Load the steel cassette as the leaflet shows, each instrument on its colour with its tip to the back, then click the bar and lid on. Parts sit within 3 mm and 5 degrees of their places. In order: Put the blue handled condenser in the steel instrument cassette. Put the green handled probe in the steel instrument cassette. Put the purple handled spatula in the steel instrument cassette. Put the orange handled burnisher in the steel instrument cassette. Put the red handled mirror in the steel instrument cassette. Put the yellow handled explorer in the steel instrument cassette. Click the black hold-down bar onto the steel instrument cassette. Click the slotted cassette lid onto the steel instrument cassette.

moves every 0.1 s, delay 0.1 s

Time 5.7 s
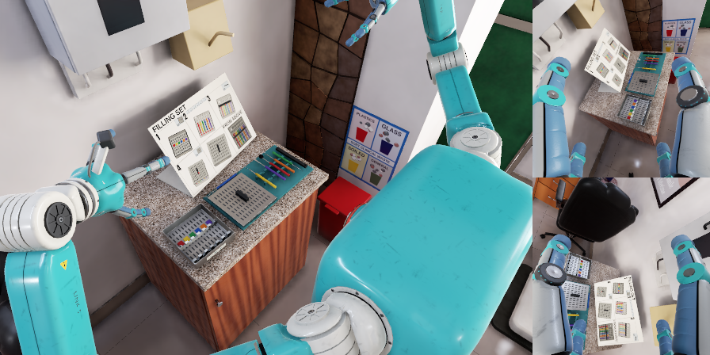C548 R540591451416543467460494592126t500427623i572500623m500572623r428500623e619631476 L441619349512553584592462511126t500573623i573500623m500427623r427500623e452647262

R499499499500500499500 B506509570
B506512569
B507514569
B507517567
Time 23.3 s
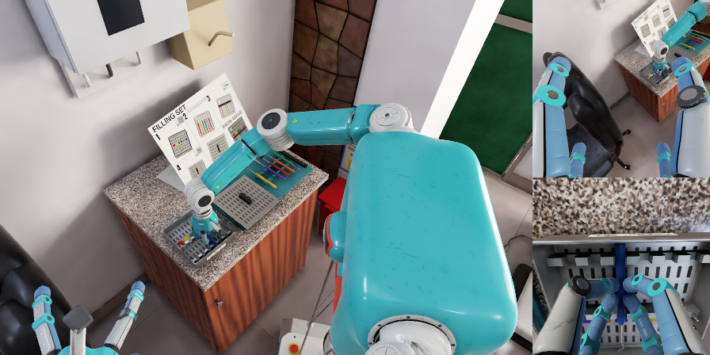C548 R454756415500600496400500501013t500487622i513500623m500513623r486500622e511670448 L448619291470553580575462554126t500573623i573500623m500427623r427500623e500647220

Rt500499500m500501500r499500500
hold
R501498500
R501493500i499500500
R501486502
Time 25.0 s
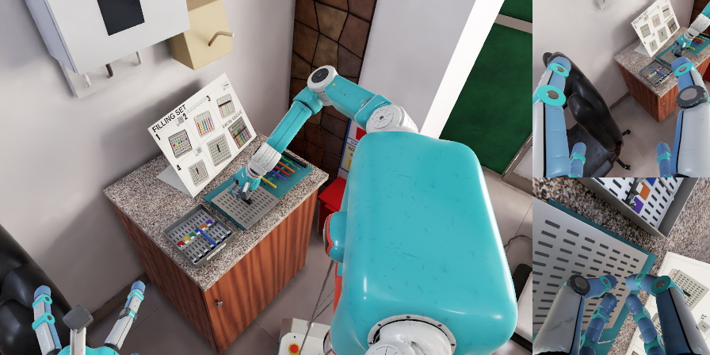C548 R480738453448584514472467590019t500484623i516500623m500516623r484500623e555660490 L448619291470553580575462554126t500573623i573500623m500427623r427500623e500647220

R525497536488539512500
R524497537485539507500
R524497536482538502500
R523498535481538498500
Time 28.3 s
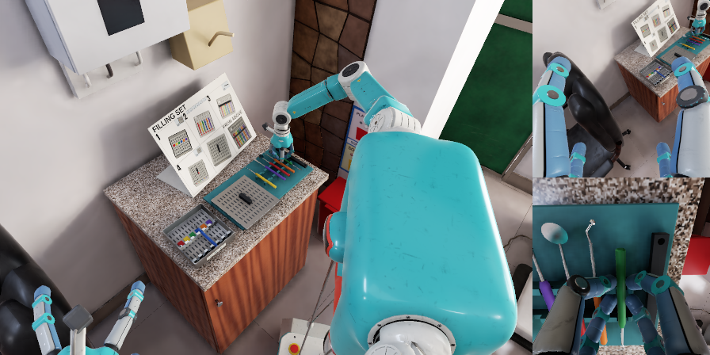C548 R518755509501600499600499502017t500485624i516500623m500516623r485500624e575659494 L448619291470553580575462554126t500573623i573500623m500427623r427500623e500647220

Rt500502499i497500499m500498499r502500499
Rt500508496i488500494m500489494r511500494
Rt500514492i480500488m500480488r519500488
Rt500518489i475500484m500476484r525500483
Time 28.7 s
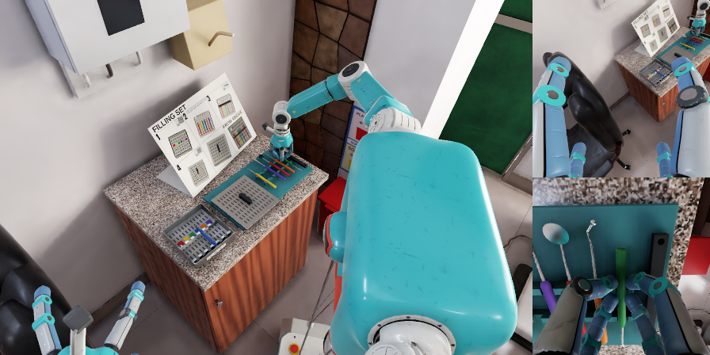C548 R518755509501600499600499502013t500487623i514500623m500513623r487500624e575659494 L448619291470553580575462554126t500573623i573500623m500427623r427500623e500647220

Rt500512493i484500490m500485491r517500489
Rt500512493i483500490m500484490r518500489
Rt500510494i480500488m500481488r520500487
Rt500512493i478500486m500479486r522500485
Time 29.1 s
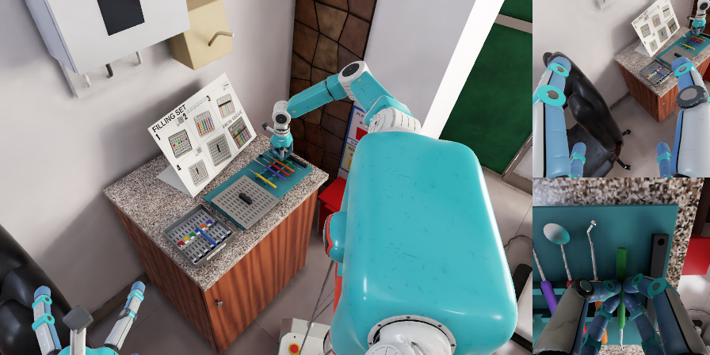C548 R518755509501600499600499502007t500491621i512500622m500511622r489500622e575659495 L448619291470553580575462554126t500573623i573500623m500427623r427500623e500647220

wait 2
R501493500r522500486
R500486499500500500500
R496475495500498503500
R492467488499497506500t500509495i481500488m500482489r519500488
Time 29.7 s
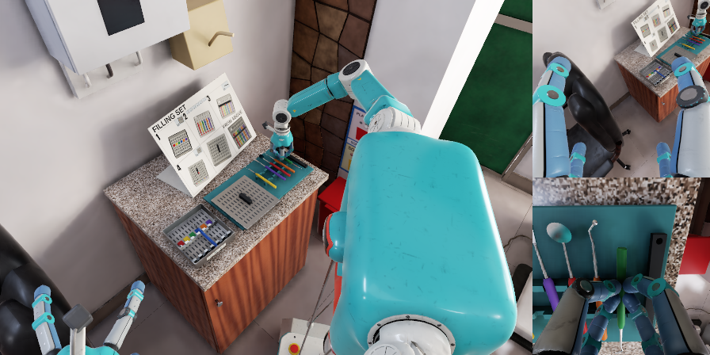C548 R518751509500600499600500503007t500491621i511500622m500511622r489500622e576655495 L448619291470553580575462554126t500573623i573500623m500427623r427500623e500647220

R486467477493502513500t500507497i485500491m500485492r515500491
R480471468486510520500t500508496i483500490m500484491r516500490
R480479466480519523500t500509495i481500488m500482489r519500488
R482486468477525523500t500511493i479500486m500480487r521500486
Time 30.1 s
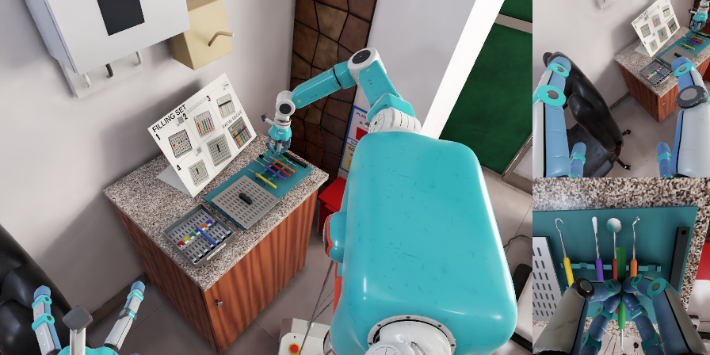C548 R510738498478597487597522493008t500490622i511500622m500511622r489500622e584646496 L448619291470553580575462554126t500573623i573500623m500427623r427500623e500647220

R483491471475529521500t500512492i478500485m500479486r522500485
R482493471474530519500t500512493
R482494470473530516500
R482495469472530514500
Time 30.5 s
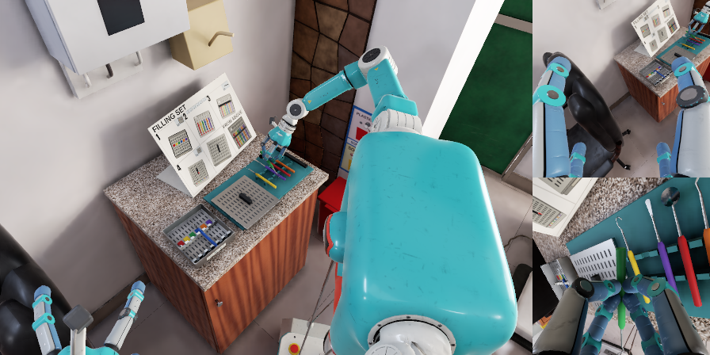C548 R502734485442576472575536444007t500490621i511500622m500511622r490500622e591650495 L448619291470553580575462554126t500573623i573500623m500427623r427500623e500647220

R481496469471530511500
R480497467470530508500t500510494i481501487m500481488r519501487
R479497465469530505500t500507496i485501491m500486491r515501491
R477497463469529502500i485501491m500485491r515501491
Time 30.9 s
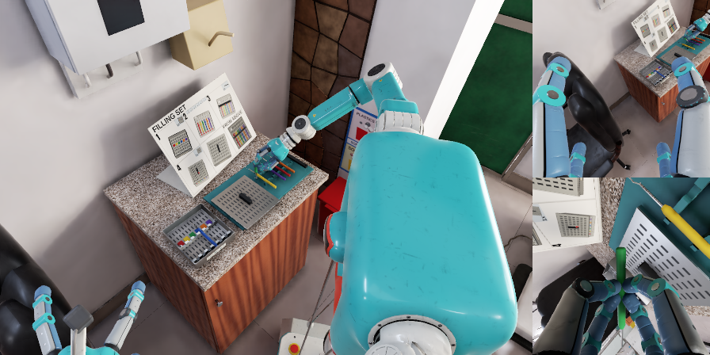C548 R493732471420554475537511408007t500490621i511500622m500511622r490500622e595664492 L448619291470553580575462554126t500573623i573500623m500427623r427500623e500647220

R475498460469529497500i485501491r515501491
R473499457469529493500i485501491r515501491
R470500455471529489500t500509495i482501489m500483489r517501489
R469501453473528484500t500510494i480501487m500481487r520501487
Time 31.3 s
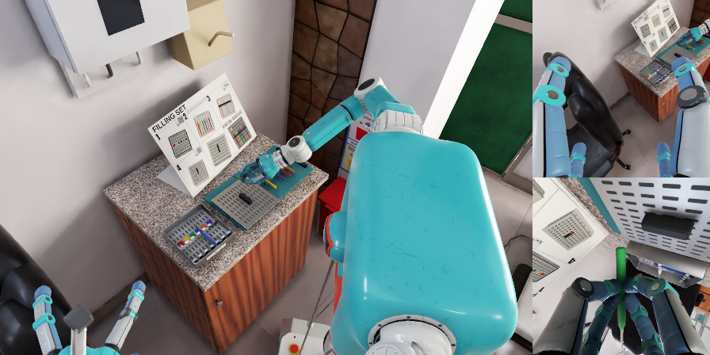C548 R481732454414550488493466406008t500490621i511500622m500511622r490500622e582675490 L448619291470553579575462554126t500573623i573500623m500427623r427500623e500647220

R469502452475528480500t500512493i478501485m500479486r522501485
R469504452477528476500i478501485r522501485
R470506454480527473500i478501485r521501485
R471506457483527472500i478501485r521501486
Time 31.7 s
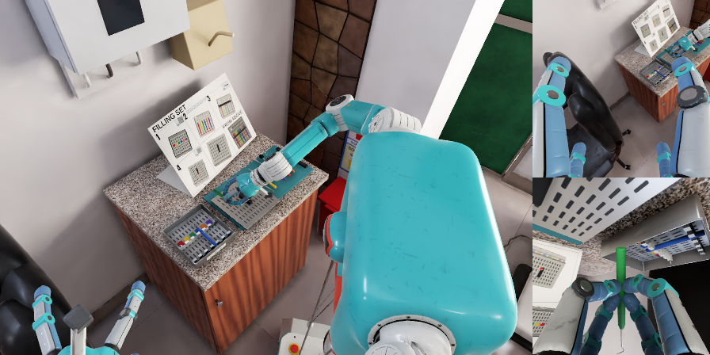C548 R468734434430572498445445437007t500490621i511500622m500511622r490500622e556686479 L448619291470553579575462554126t500573623i573500623m500427623r427500623e500647220

R474507462485527471500
R476509465486526470500
R478511468490523471500
R480514471494520473500
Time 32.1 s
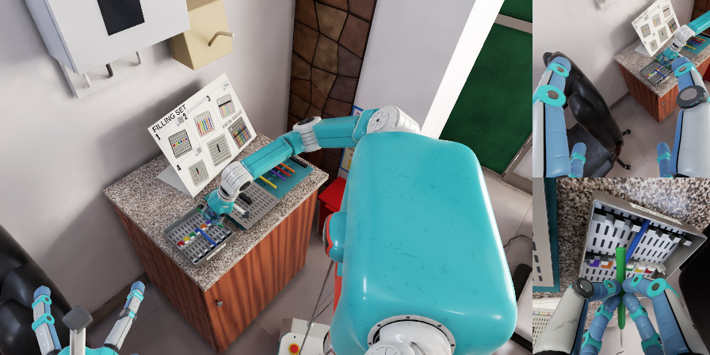C548 R457739418467594500408468476007t500491621i511500622m500511622r490500622e530690458 L448619291470553579575462554126t500573623i573500623m500427623r427500623e500647220

R484516477498517478500
R489518485501513483500
R495513493502508490500
R499505498t500508496i481501488m500482489r518501489
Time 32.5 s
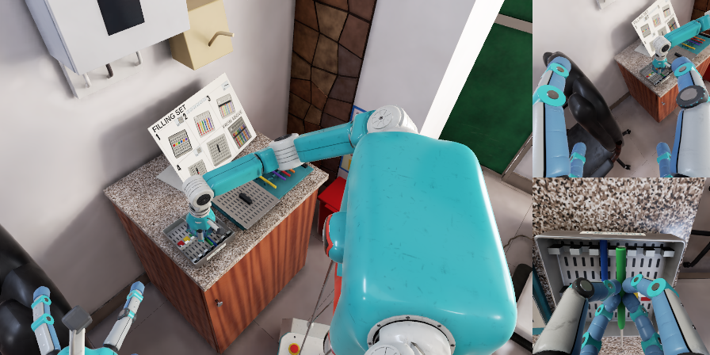C548 R451747409497600501400497499007t500491621i511500622m500511622r490500622e517687440 L448619291470553579575462554126t500573623i573500623m500427623r427500623e500647220

Rt500507497i483501490m500484491r516501491
R501499501t500506497i484501490m500485491r514501491
Ri484501490r515501491
Ri484501490r515501491
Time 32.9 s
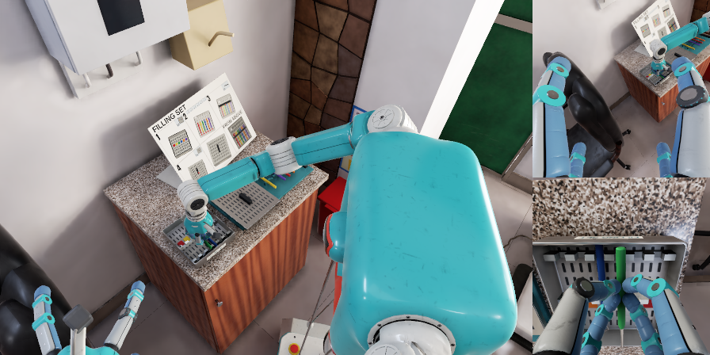C548 R451748409498600501400498500008t500490622i511500622m500511622r490500622e517687440 L448619291470553580575462554126t500573623i573500623m500427623r427500623e500647220

R500500501i484501490r515501491
R500506502500501499500i484501490r515501491
R499512502500501497500i484501490r515501491
R499513501500500497500i484502490r515502491
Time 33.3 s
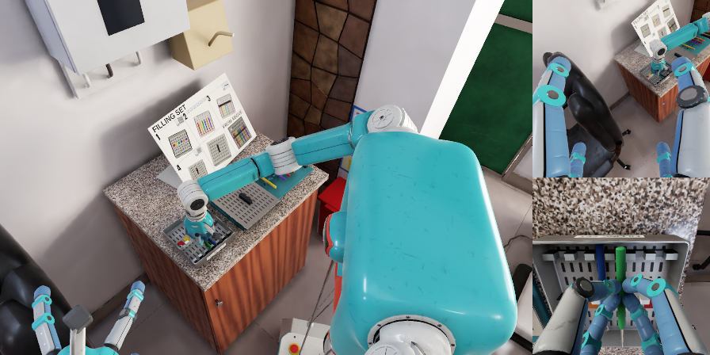C548 R451750409500600501400500501008t500490622i511500622m500511622r490500622e516687438 L448619291470553580575462554126t500573623i573500623m500427623r427500623e500647220

R500511501501500498500i484502490r515502491
R501510501501500498500i484502490r515502491
R501508501i484502490r515502491
Ri484502490r515502491
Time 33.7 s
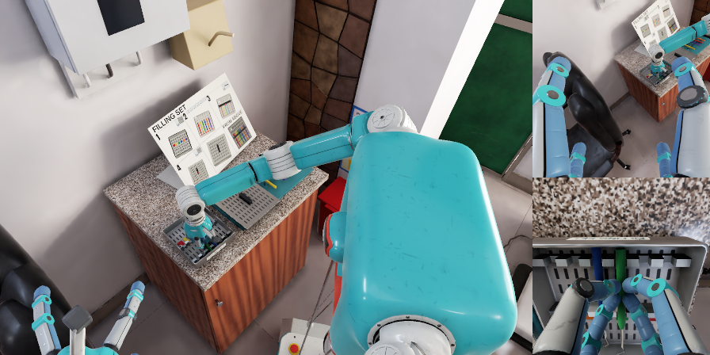C548 R451755410504600502400504501008t500490622i511500622m500511622r490500622e515687434 L448619291470553580575462554126t500573623i573500623m500427623r427500623e500647220

R501500500i484502490r515502491
Ri483502490m500483490r516502490
Ri484502490m500485491r515502491
R501500500500500500500t500505498i488501493m500488493r512501493
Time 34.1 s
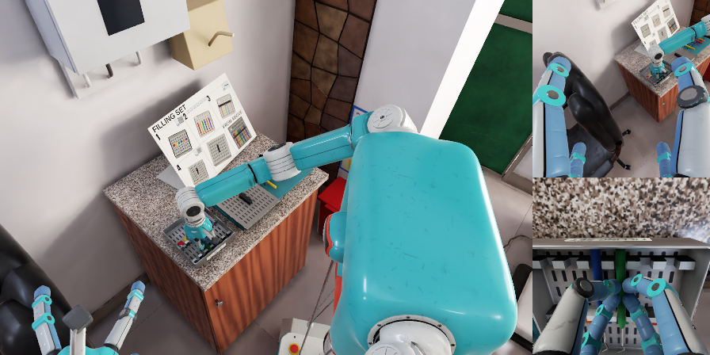C548 R451756410504600502400504501008t500490622i511500622m500511622r490500622e515687434 L448619291470553580575462554126t500573623i573500623m500427623r427500623e500647220

Rt500501499i496500498m500496498r504500498
Rt500499500i501500500m500501500r499500500
Rt500498500i502500500m500502500r498500500
Rt500497500i503500500m500503500r497500500
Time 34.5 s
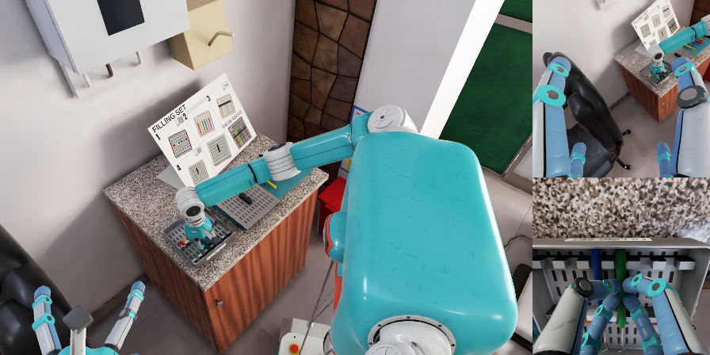C548 R451756410504600502400504501010t500489622i512500623m500513623r488500623e515687434 L448619291470553580575462554126t500573623i573500623m500427623r427500623e500647220

hold
hold
Ri501500500
Ri501500500
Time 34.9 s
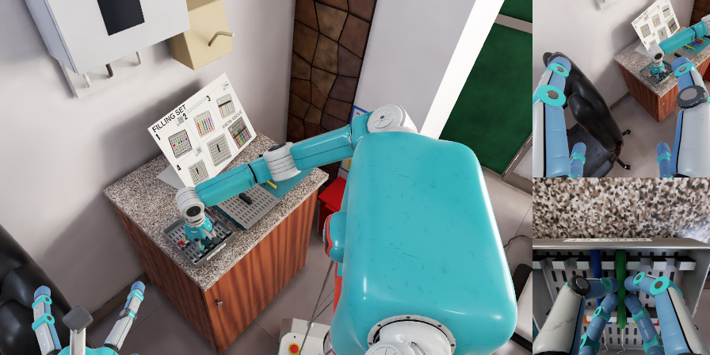C548 R451756410504600502400504501015t500487622i514500622m500515623r486500622e515687433 L448619291470553580575462554126t500573623i573500623m500427623r427500623e500647220

hold
R500498500
R500492500
R501485501
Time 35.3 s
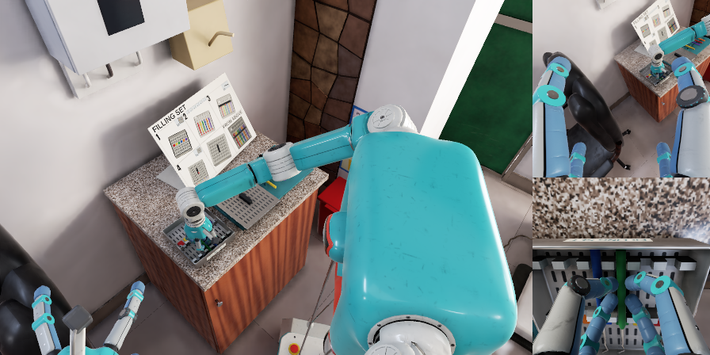C548 R451756410504600502400504501015t500486622i515500622m500515623r486500623e515687434 L448619291470553580575462554126t500573623i573500623m500427623r427500623e500647220

R506477508500500501500t500499501r499500500
R513472516500500503500t500498501
R520475525501500509500i501500500m500501500r498500500
R525481530501500514500i501500501
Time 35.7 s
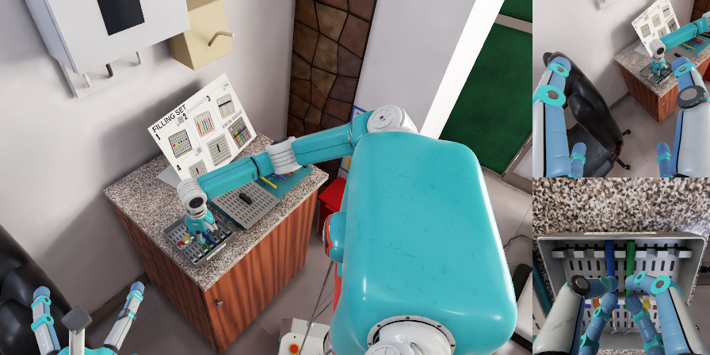C548 R454746415500600503400500501017t500485622i515500622m500515623r485500622e522688448 L448619291470553580575462554126t500573623i573500623m500427623r427500623e500647220

R530485535503500518500r499500501
R534487540506500522500t500499501
R538490543509501523500
R540492544512502523500
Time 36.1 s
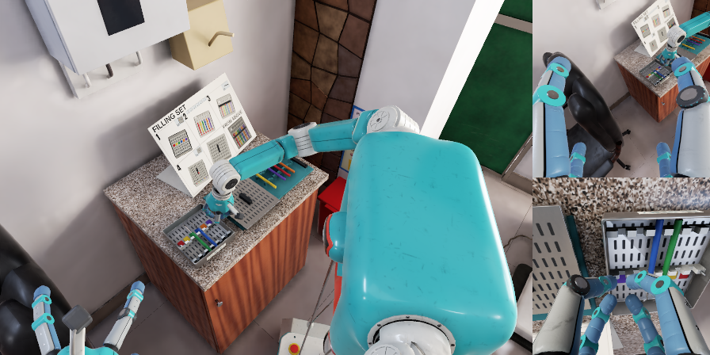C548 R467741431471595510404471500019t500484623i516500623m500516623r484500623e545692470 L448619291470553580575462554126t500573623i573500623m500427623r427500623e499647220

R539493544513502517500
R538495544512502506500e541484528
R535496545509503493500
R535498546505503481500
